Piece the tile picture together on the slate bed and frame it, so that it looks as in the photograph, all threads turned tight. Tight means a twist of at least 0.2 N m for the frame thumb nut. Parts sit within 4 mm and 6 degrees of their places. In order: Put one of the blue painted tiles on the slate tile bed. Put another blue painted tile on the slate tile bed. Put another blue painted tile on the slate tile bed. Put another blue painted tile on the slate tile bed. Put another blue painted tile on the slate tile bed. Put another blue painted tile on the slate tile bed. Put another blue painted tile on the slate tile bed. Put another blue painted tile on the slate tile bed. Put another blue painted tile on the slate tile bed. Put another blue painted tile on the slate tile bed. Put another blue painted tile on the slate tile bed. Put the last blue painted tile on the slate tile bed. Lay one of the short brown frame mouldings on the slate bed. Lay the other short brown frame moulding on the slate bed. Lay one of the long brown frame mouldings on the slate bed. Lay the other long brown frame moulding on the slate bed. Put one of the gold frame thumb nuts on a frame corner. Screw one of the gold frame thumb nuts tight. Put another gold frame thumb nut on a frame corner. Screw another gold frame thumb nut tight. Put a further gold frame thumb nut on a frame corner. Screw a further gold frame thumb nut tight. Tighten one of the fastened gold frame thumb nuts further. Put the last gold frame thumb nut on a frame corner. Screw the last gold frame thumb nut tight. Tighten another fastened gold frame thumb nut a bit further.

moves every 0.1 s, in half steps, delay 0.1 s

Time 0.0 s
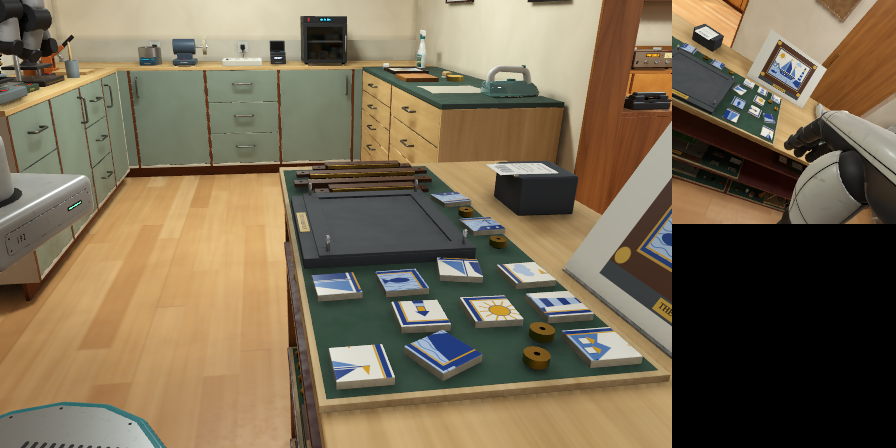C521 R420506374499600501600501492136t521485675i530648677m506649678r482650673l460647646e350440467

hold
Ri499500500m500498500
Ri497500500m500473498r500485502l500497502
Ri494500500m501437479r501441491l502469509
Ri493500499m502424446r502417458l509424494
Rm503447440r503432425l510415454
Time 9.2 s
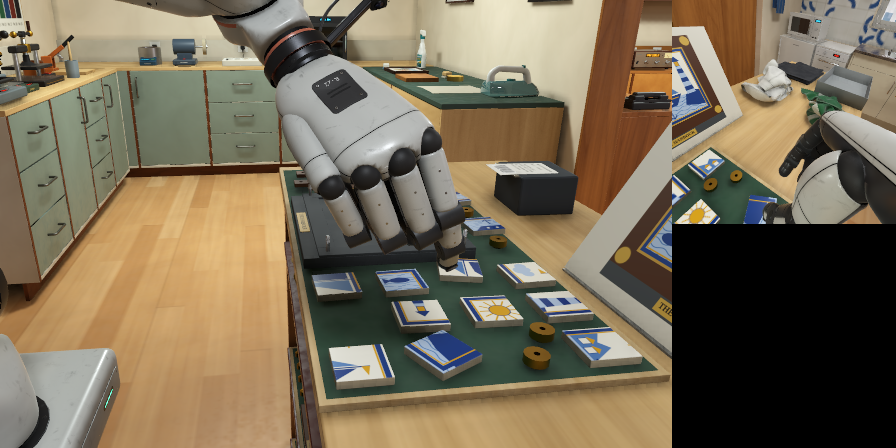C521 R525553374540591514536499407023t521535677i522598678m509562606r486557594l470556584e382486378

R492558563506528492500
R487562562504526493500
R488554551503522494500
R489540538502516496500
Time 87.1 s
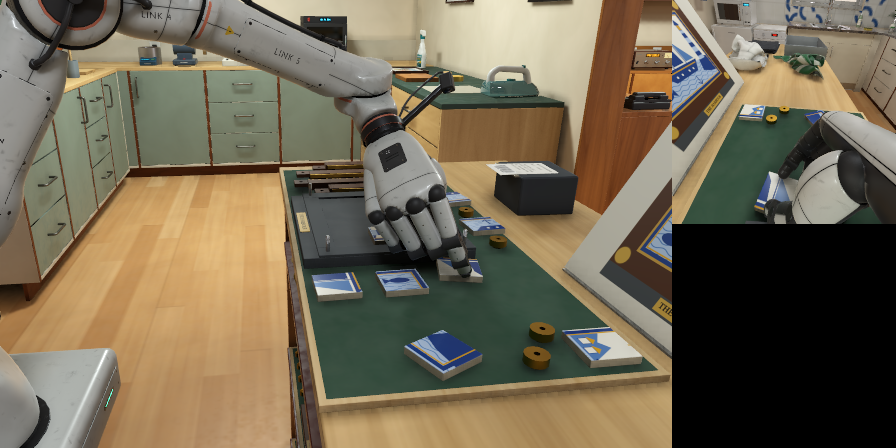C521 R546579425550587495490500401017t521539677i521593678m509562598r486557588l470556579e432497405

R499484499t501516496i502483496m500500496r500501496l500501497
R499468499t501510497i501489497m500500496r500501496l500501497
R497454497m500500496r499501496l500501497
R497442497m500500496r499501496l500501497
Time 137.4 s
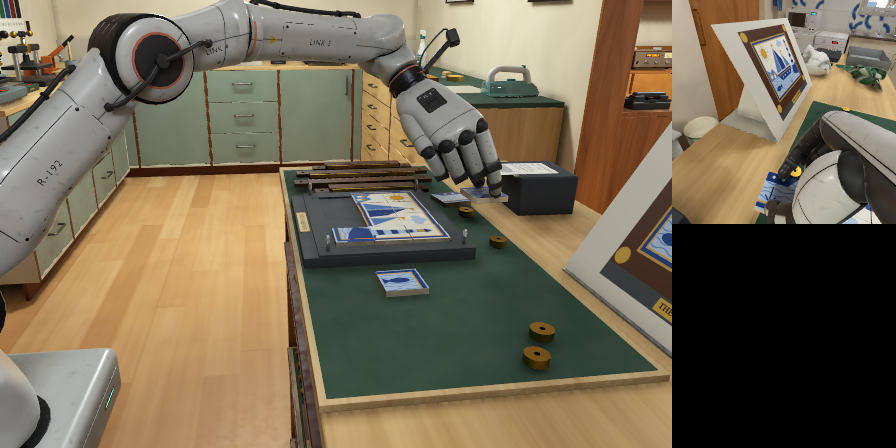C521 R564565468548587512525500403019t521539676i522594678m509564589r485561579l469559572e443512422

R441484485501460501500t502518496i502482495
R433486482500454500500t502521495i503479494
R428490480500450500500t502526492i504476492
R421490478500444500500t502528491i504473491
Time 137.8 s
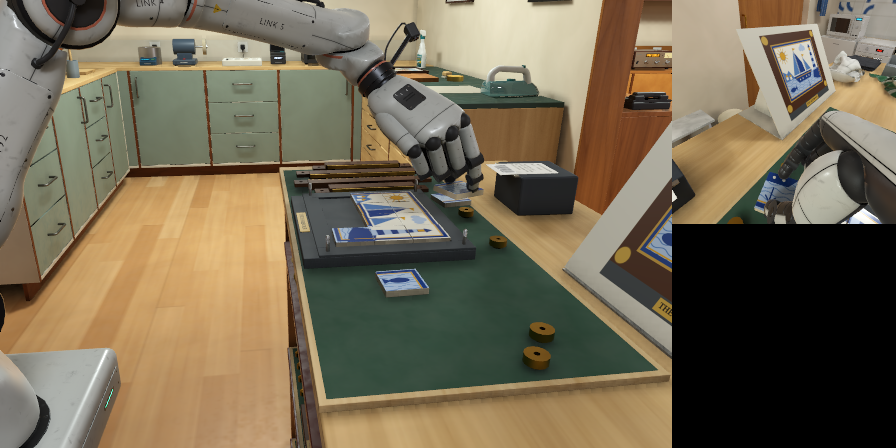C521 R552563466543586526552500415018t521539677i521594678m509564589r485562579l469559572e427495407

R420492480500440500500t503527492
R421494478501442501500i504474492
R425496480500446503500
R437496483499452501500t502526492i504475492
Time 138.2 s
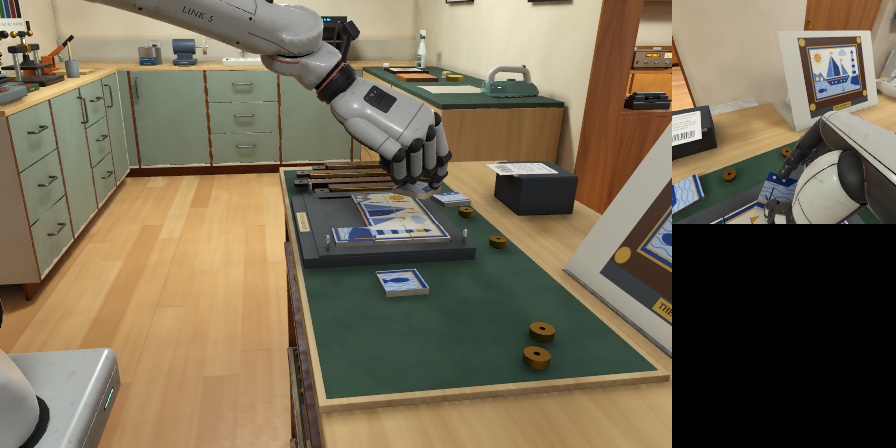C521 R534562463528586542583499445018t521539677i521594678m509564589r485562579l469559572e407486389

R447496488500460500500
R456498489501466501500t502525493i503476493
R463500488501470501500
R468502489500474500500
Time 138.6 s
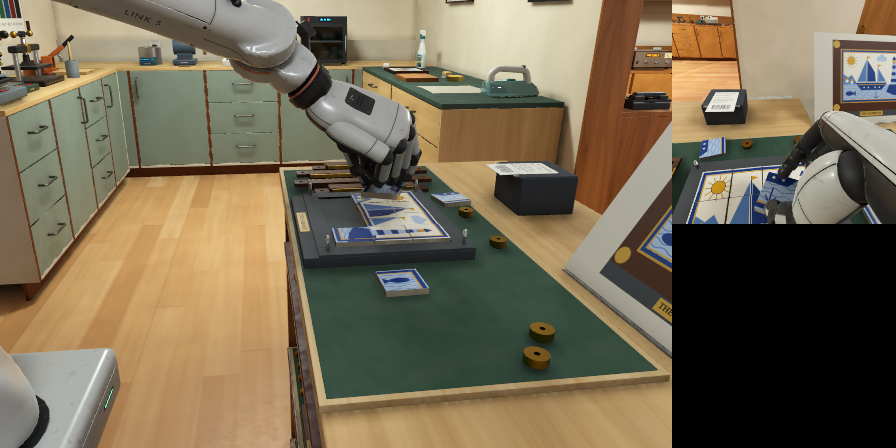C521 R520562461512587548597500476018t521539677i522594678m509564589r485562579l469559572e394485379

R470504492500476500500t502523494i503478493
R472504494501478501500t502522494i503479493
R472504494501478501500t502521494
R473504492500480500500t502520494i502480494
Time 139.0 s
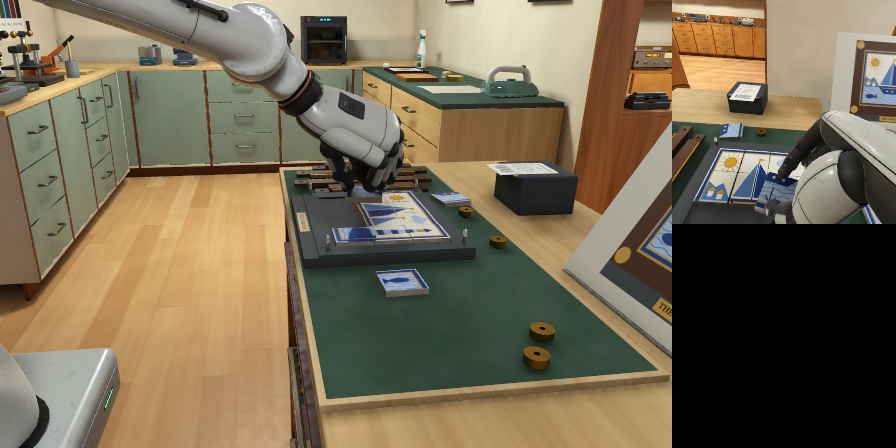C521 R514564460505587550600499491018t521539677i522594678m509564589r485562579l469559572e391485377

R475506494500480500500t502521494
R473506492500480500500
R475508494501480501500
R483504497501486501500
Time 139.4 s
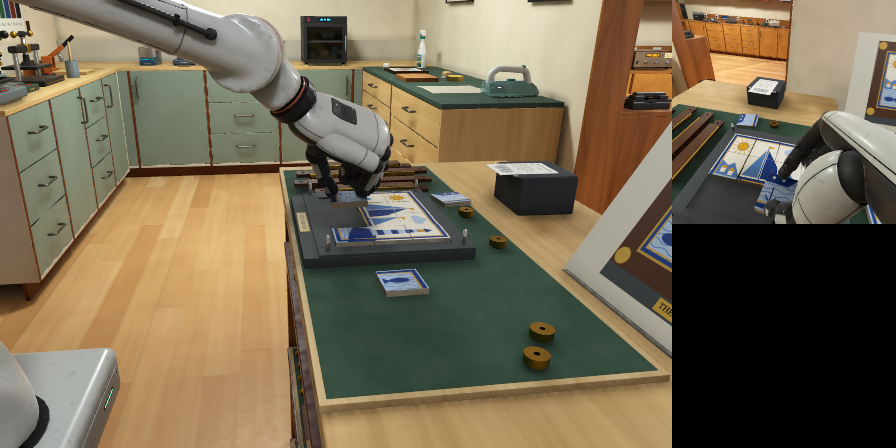C521 R507565459497587550600499509018t521539677i521593678m509564589r485562579l469559572e387486376

hold
hold
R504510502497496508500
R510524504497494514500
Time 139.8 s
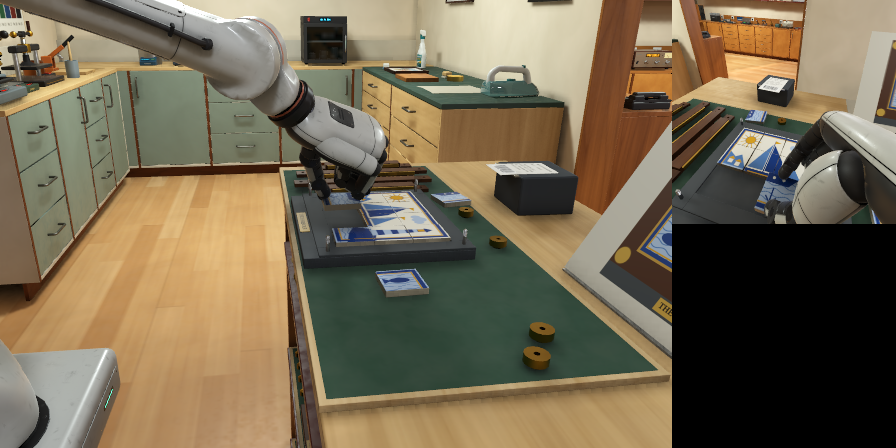C521 R506566459494586550599500513018t521539677i521593678m509564589r485562579l469559572e387486376

R511530503500496511500
R504528499
R499522496500502500500
R497518497
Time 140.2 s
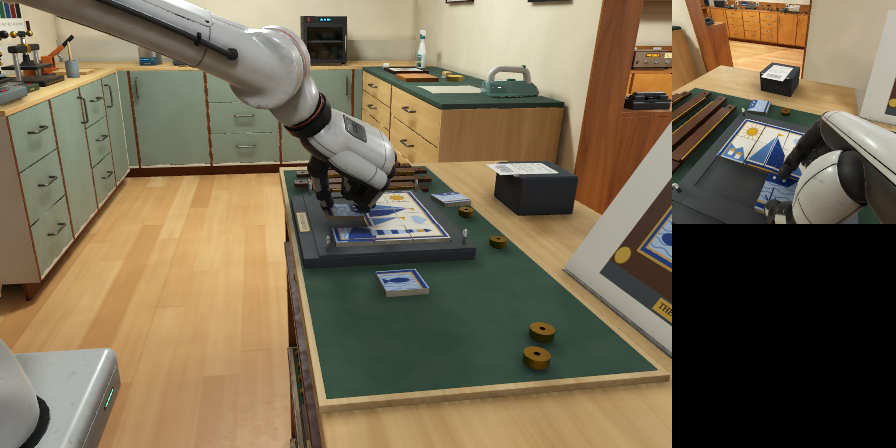C521 R507572460486586549598507516018t521539677i521593678m509564589r485562579l469559572e394485379

R499512496
R500508494t502520494
Rt501515496i502486496m500500503r500499502l501499502
Rt500505499i501496499m500498510r501496508l501497508
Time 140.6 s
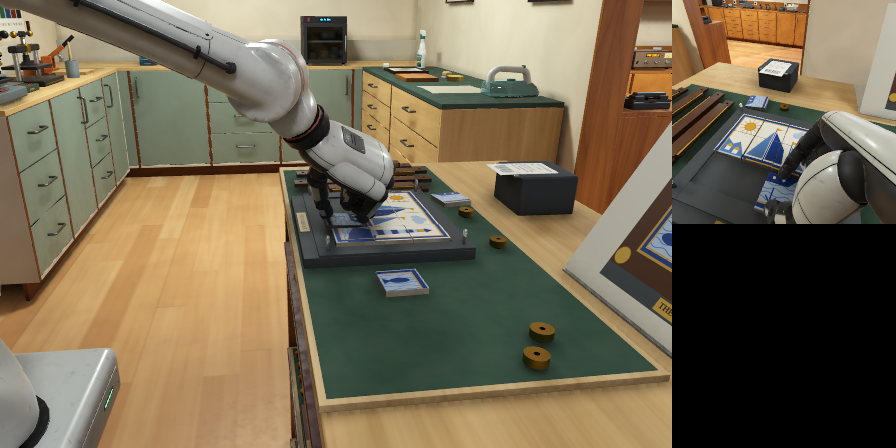C521 R507575459486586549599507515019t521539677i521593678m509564589r485561579l469559572e394485379

Rt500498500i500503500m500500510r500496512l501498508
Rt500497500i500504500m499499512l501498509
Rt500496500r500500506l501499506
Ri500501500r500500503
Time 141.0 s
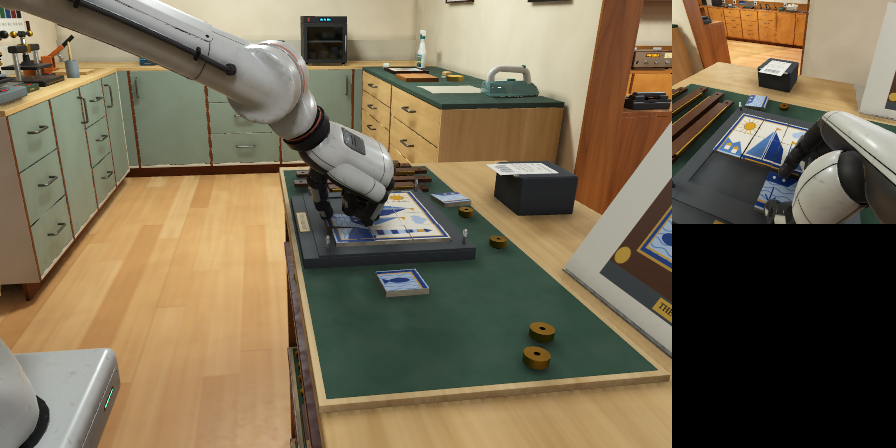C521 R507575459486586549599507515020t522538677i521596678m509562600r486557590l469556581e394485379

Rt500499500m500500502r500500502
R499498499500500497500
R494494494502498484500
R490490490505500473500
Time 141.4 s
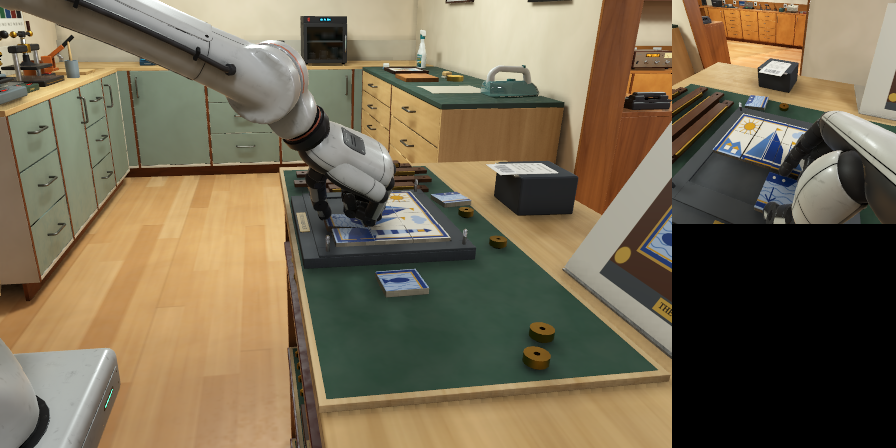C521 R507575459487586549599506515023t521535677i522598678m509561605r486557594l470555585e394485379

R497492491503502480500
R504498496
R510502499
R508500500
